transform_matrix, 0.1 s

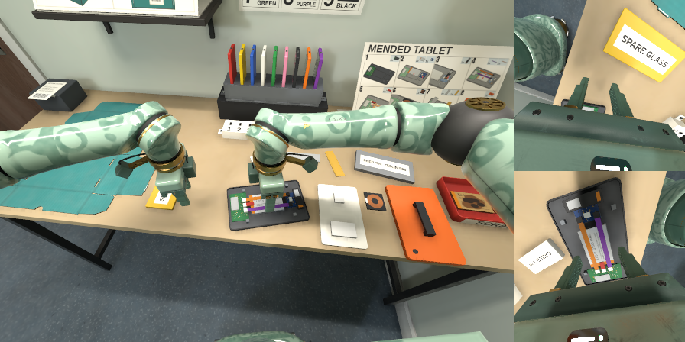R 454 -54 56, 1 0 -100, -100 -4 -1, 66. L 465 150 70, 1 -1 -100, 100 6 1, 40. Base. Head -4 52. Camera 154 -5 535, 62 -5 -78, -7 -100 0
right matrix: 0.039 -0.999 0.008 0.454 -0.999 -0.039 -0.003 -0.054 0.003 -0.008 -1.000 0.056; gripper: 0.066
left matrix: -0.062 0.998 0.008 0.465 0.998 0.062 -0.010 0.150 -0.010 0.007 -1.000 0.070; gripper: 0.040
base: 0.000 0.000 0.000
head: -0.074 0.899

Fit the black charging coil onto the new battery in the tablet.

right matrix: -0.005 -1.000 0.008 0.453 -1.000 0.005 -0.003 -0.110 0.003 -0.008 -1.000 0.056
left matrix: -0.062 0.998 0.008 0.465 0.998 0.062 -0.009 0.149 -0.009 0.008 -1.000 0.071
head: -0.073 0.900
